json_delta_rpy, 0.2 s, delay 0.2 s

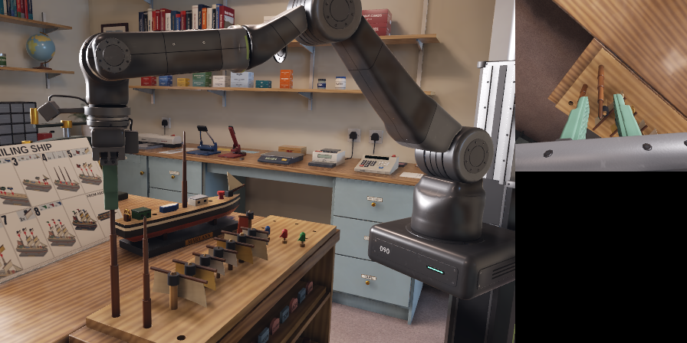R 747 -169 226, 0 0 -100, -27 -96 0, 30. Base. Camera 927 534 403, -55 -82 -18, -83 55 3

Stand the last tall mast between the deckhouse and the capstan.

{"arm": {"position": {"x": -0.8, "y": 0.2, "z": -12.7}}}
